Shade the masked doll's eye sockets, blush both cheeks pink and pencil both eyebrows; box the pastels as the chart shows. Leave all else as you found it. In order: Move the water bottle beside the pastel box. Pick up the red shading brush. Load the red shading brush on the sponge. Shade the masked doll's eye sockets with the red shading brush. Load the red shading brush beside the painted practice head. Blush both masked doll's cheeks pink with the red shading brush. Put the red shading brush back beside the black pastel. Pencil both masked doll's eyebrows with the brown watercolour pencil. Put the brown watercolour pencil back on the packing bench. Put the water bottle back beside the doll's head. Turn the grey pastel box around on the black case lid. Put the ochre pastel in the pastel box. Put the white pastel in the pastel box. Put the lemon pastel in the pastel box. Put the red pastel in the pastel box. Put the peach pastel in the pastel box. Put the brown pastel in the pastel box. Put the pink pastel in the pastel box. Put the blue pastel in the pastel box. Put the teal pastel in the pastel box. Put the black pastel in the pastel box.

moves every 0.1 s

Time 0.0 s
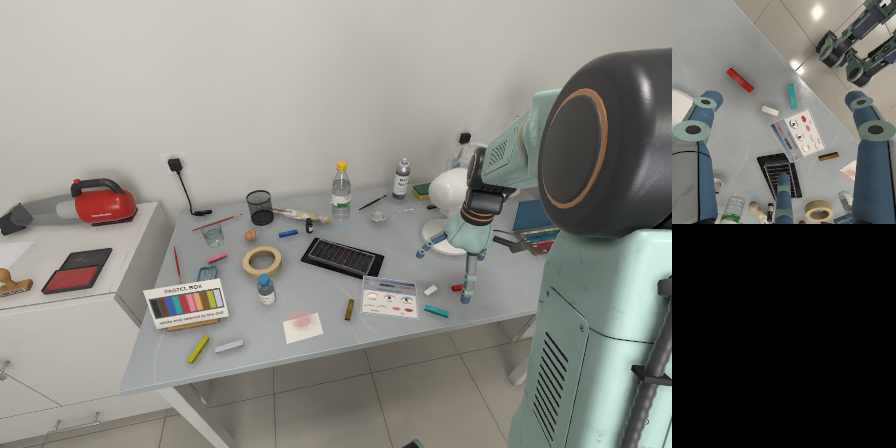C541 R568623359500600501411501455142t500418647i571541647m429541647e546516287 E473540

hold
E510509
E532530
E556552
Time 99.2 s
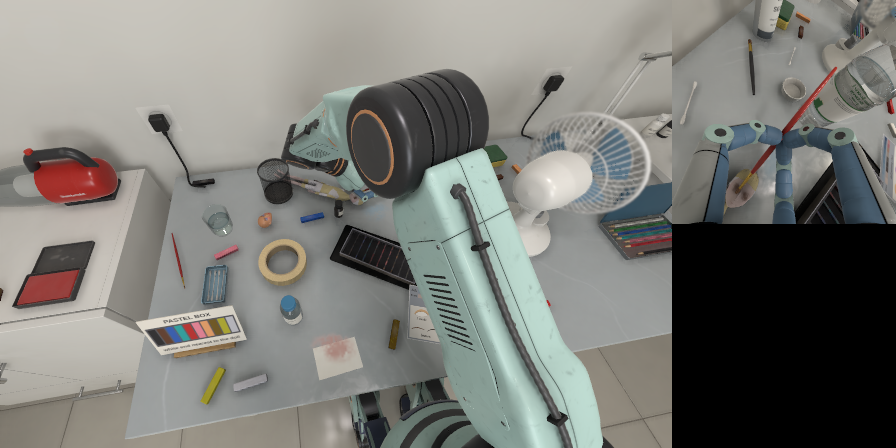C556 R531637375576563515515506401001t500489632i504505632m493504632e518544307 E490556

R501500500
R499500503
hold
R502501500
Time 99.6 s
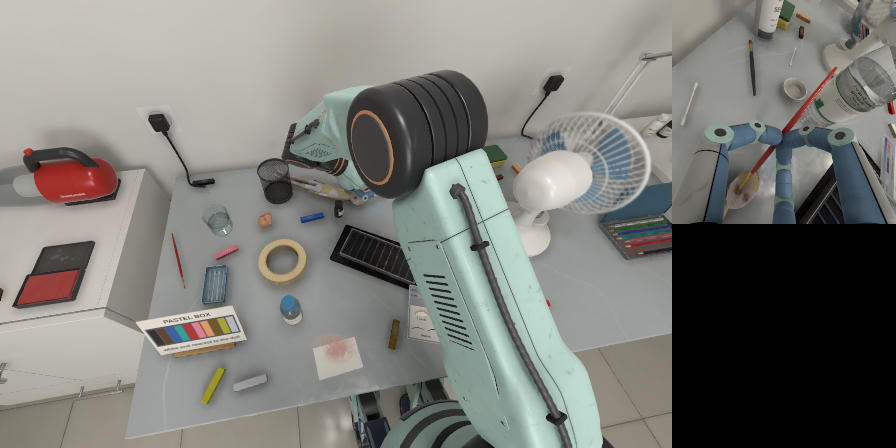C556 R531637375576563515515506401001t500489632i504505632m493504632e518544307 E490556

hold
hold
hold
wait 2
R500498501
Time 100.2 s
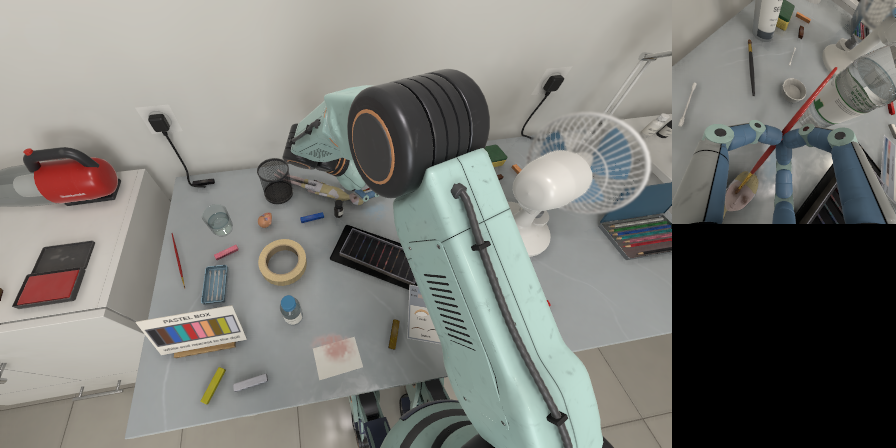C556 R531637375576563515515506401001t500489632i504505632m493504632e518544307 E490556

R501496502
R506495506
R512495510
R514496511501501500500
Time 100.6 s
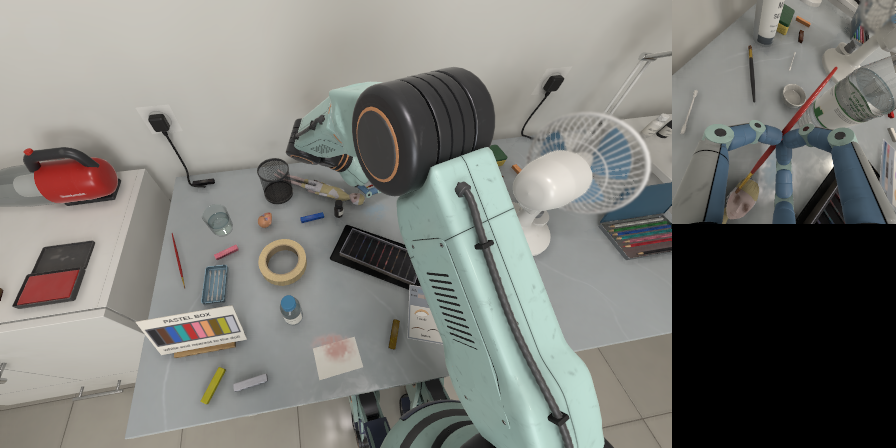C556 R534635378576563515515506401001t500489632i504505632m493504632e520544308 E490556

R511496509
R506498505
hold
hold
R500500500
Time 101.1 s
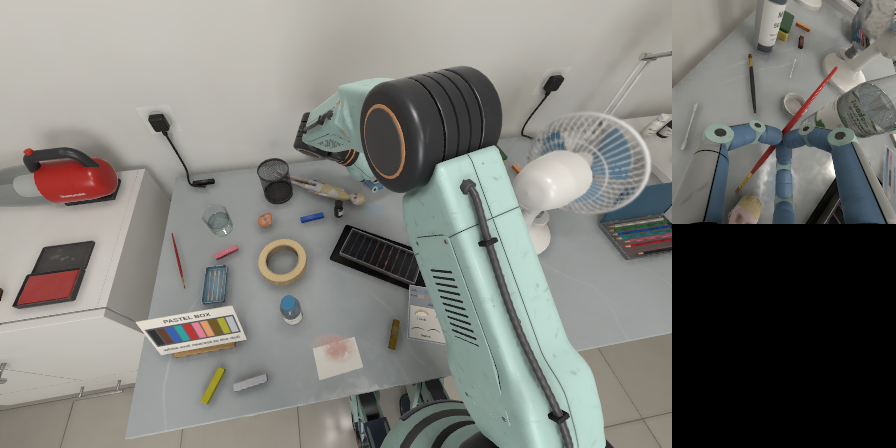C556 R537634380577562515514507401001t500489632i504505632m493504632e521544308 E490556

hold
hold
R499490502
R497480506500501500500
R490478521498504501500
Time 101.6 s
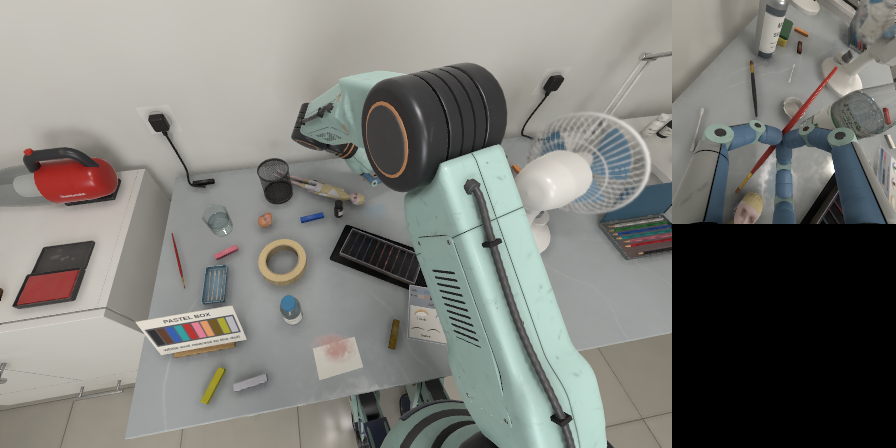C556 R536628382577563514513507401001t500489632i504505632m493504632e521543308 E490556

R483483531496508502500
R477490510494512504500
R474494480493515505500
R478496458494514504500
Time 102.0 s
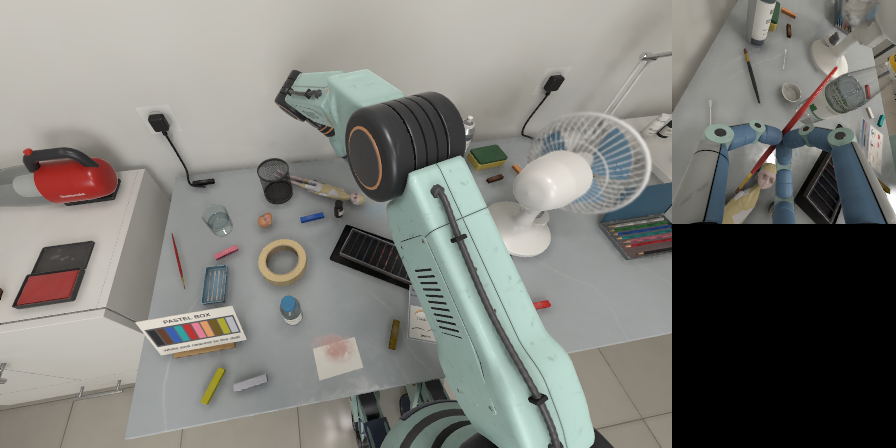C556 R526624382573568494494498400001t500489632i504505632m493504632e518553313 E490556

R486499449495511503500
R494499444496509502500
R500499443497507502500
R503500448497505501500
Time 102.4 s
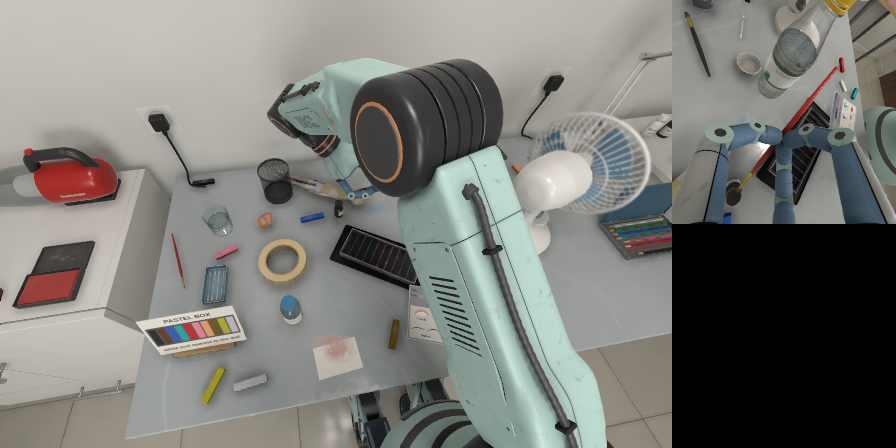C556 R524624358570570483483493402001t500489632i504505632m493504632e519540305 E490556

R503500455498504501500
R502500466498503501500
R502500477498503501500
R501500489
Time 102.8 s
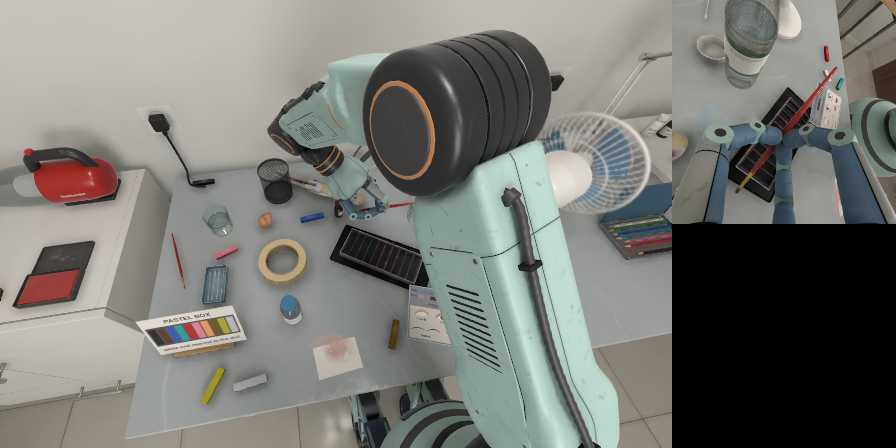C556 R524624345568570478479490403001t500489632i504505632m493504632e521532298 E490556

R500500497
hold
hold
hold
B500504500
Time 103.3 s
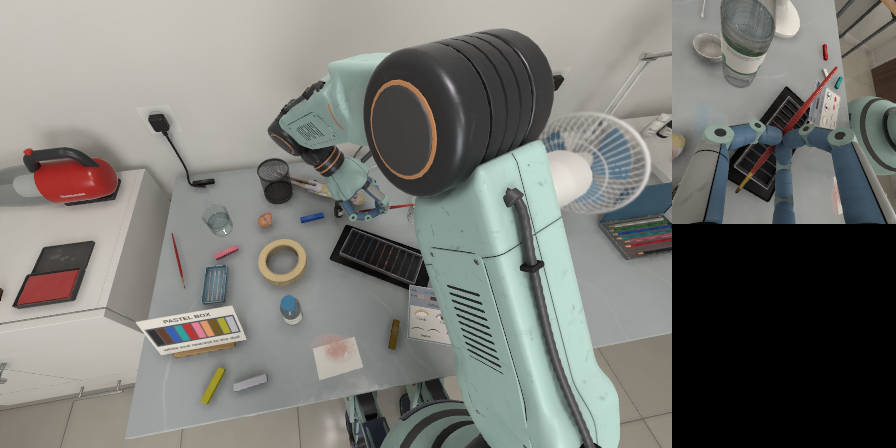C556 R524624344568570478479490403001t500489632i504505632m493504632e521532298 E490556

B500509500
B500516500
B500522499
B500527499
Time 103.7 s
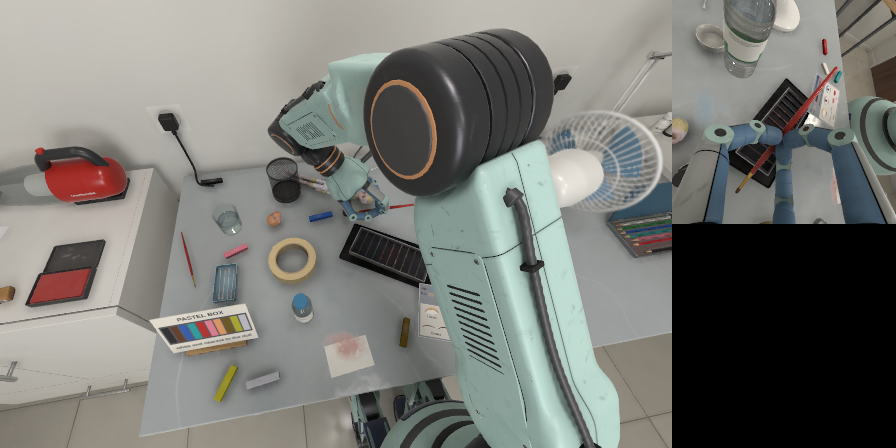C556 R524624344568570478479490403001t500489632i504505632m493504632e522532298 E490556

B500531499
B500533500
B500535500
B500535499
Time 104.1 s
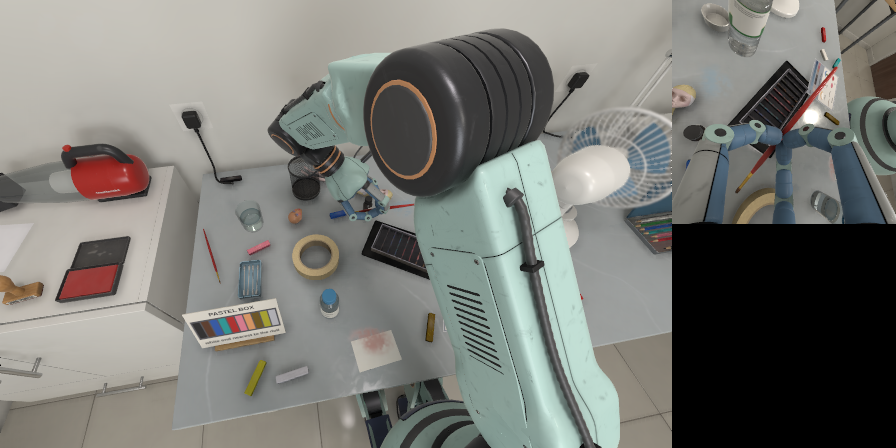C556 R524624344568570478479490403001t500489632i504505632m493504632e523532298 E490556

B499534499
B499531499
B500527500
B500523500
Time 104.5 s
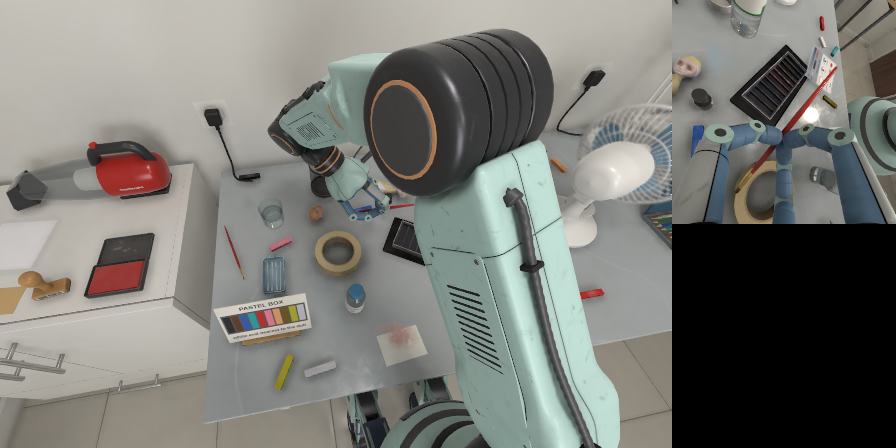C556 R524624344568570478479490403001t500489632i504505632m493504632e522532298 E490556

B500517500
B500511499
hold
hold
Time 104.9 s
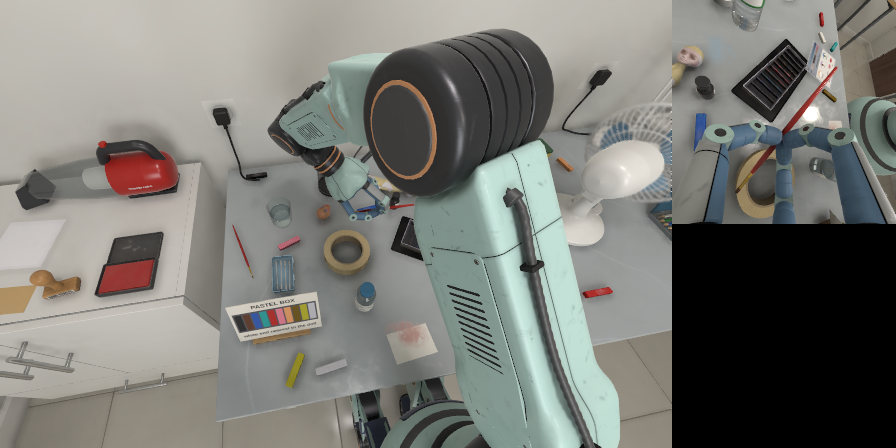C556 R524624344568570478479490403001t500489632i504505632m493504632e521532298 E490556

B500500500
B500502500
B500504500
B500505500
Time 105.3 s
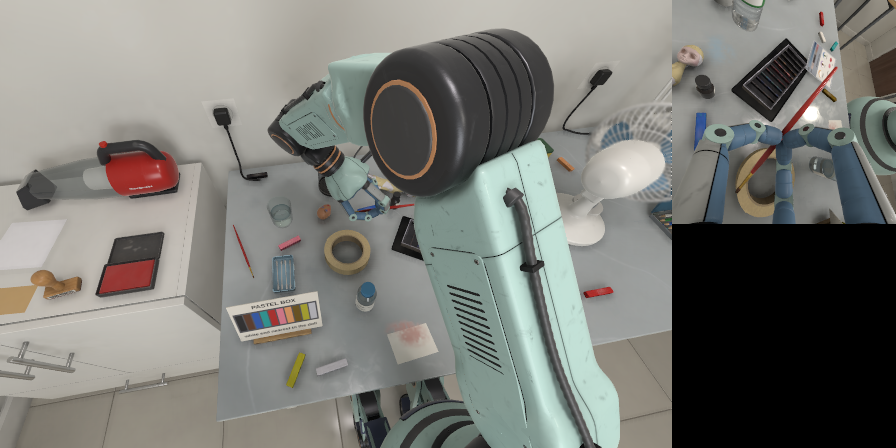C556 R524624344568570478479490403001t500489632i504505632m493504632e521532298 E490556

B500505500
B500506500
B500507500
B500507500
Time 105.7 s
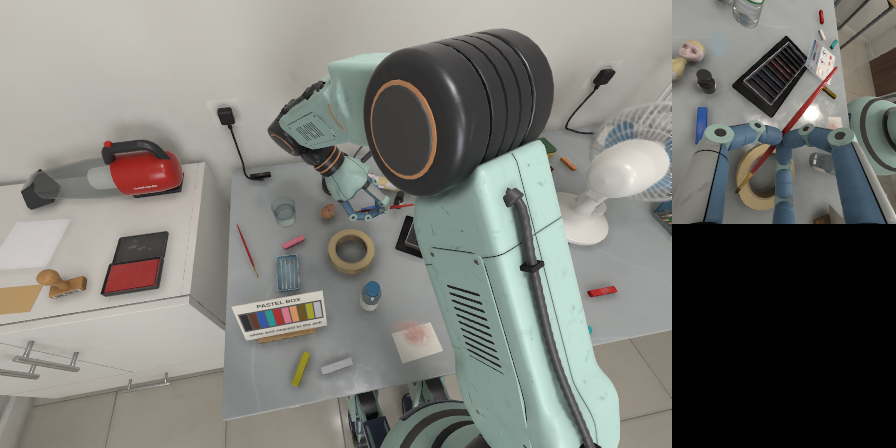C556 R524624344568570478479490403001t500489632i504505632m493504632e521532298 E490556

B500508500
B500509500
B500509500
B500509500
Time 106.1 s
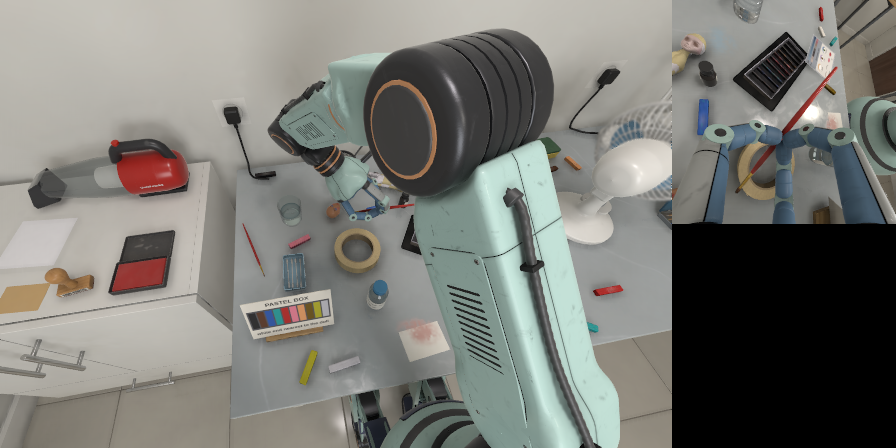C556 R524624344568570478479490403001t500489632i504505632m493504632e522532298 E490556

B500510500
B500510500
B500511500
B500511499
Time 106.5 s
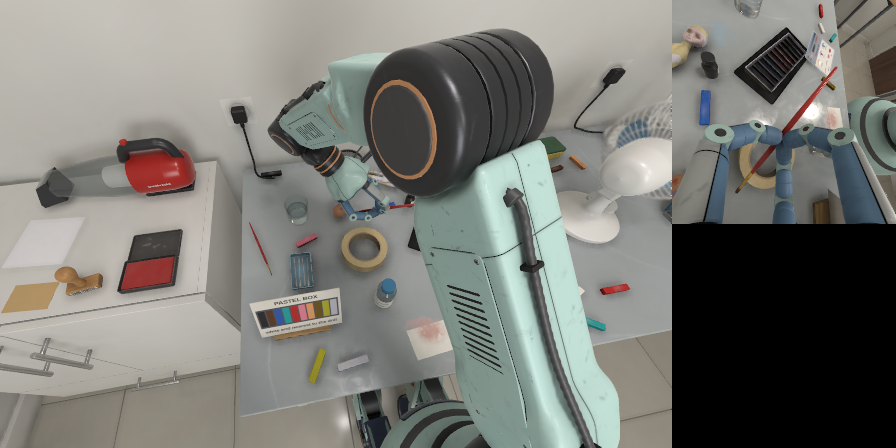C556 R524624344568570478479490403001t500489632i504505632m493504632e521532298 E490556

B500511499
B500511500
B500511500
B500510500
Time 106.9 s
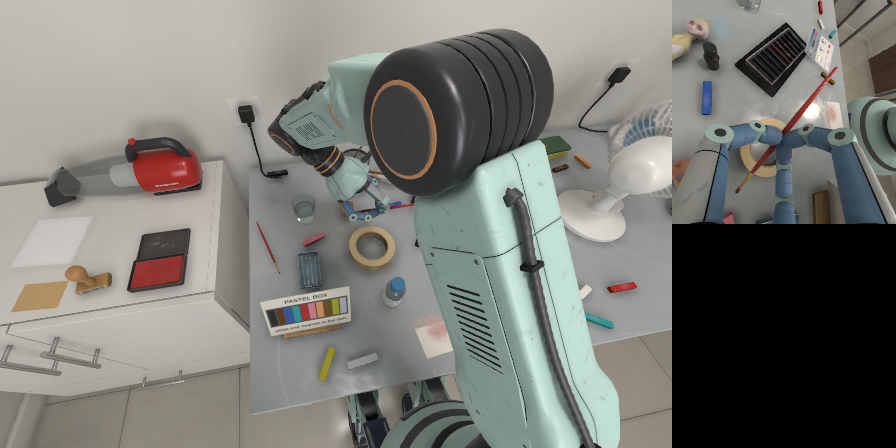C556 R524624344568570478479490403001t500489632i504505632m493504632e522532298 E490556

B500510500
B500510500
B500510500
B500509500
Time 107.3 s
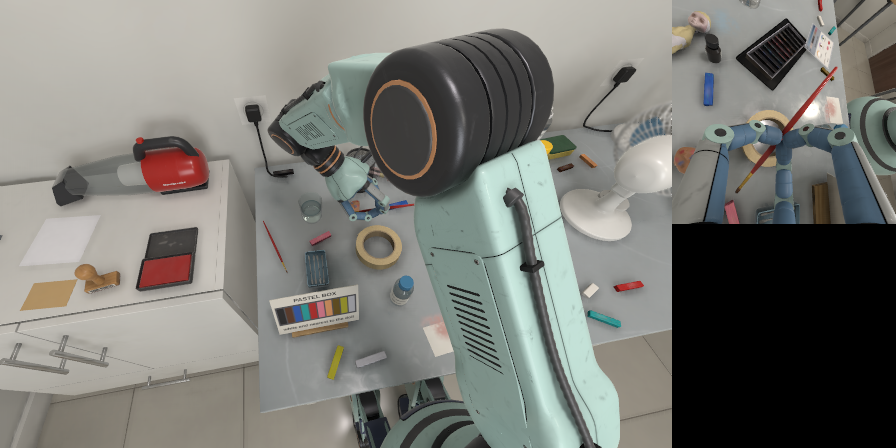C556 R524624344568570478479490403001t500489632i504505632m493504632e522532298 E490556

B500508500
B500507499
B500507499
B500507500
